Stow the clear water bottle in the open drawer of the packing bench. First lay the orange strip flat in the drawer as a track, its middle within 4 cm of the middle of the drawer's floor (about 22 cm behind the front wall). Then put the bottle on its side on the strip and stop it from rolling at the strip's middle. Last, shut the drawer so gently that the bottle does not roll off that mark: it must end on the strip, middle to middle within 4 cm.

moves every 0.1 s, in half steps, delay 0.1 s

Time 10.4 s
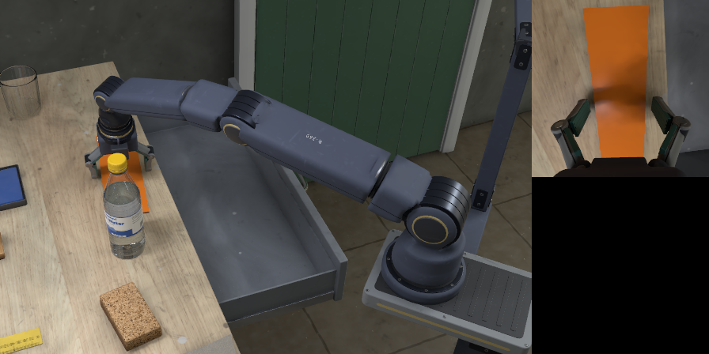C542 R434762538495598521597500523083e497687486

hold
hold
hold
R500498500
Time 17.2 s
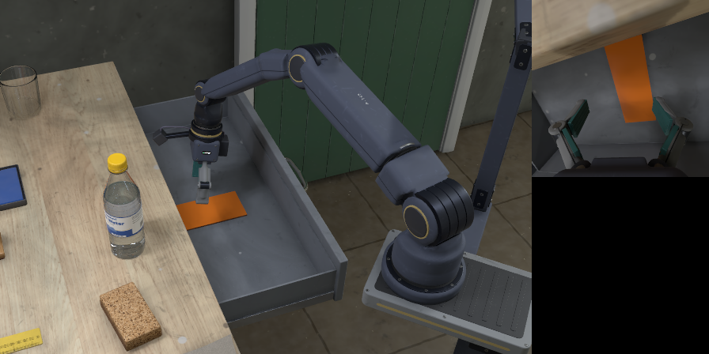C542 R473777544491596475494524597096e524681516

R521436482463546474500
R519438482463546474500
R515440479463546474500
R510444474463546474500
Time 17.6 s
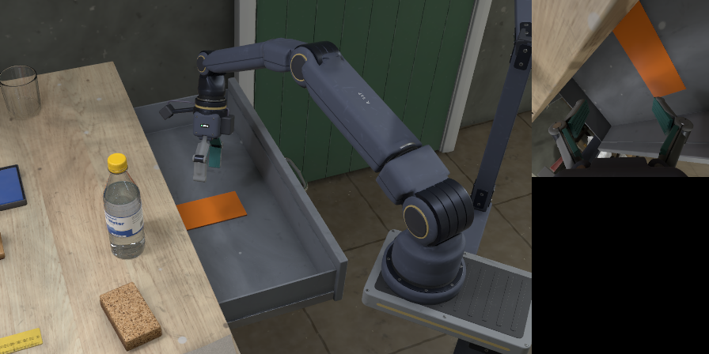C542 R477763540496588452533546582096e525682517

R500450467463546474500
R489456461463546472500
R478462455463546474500
R470468448463546474500
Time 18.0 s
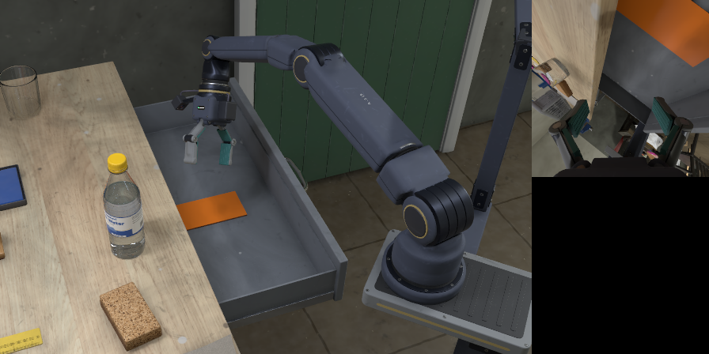C542 R476752531490571430571554545096e526683518

R466470447463546474500
R464470447465546474500
R464470447465546474500
R464472447465548476500
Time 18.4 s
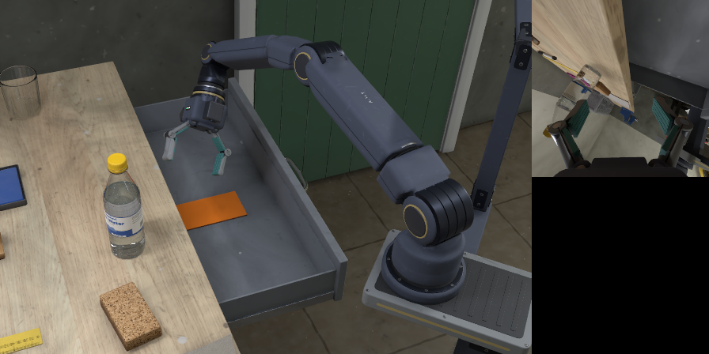C542 R468745519476554419590544503096e527679517

R465470449465548476500
R463470450465546476500
R465472449465544476500
R467474453468542477500
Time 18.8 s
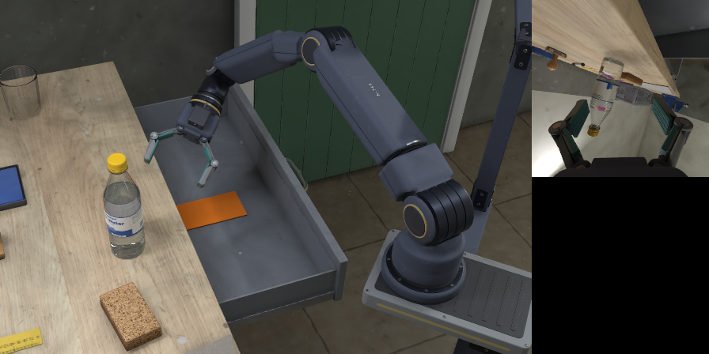C542 R461739509458540419590525466096e530671515

R471478463472538481500
R478482469479530483500
R486488480486520488500
R492494487491512494500
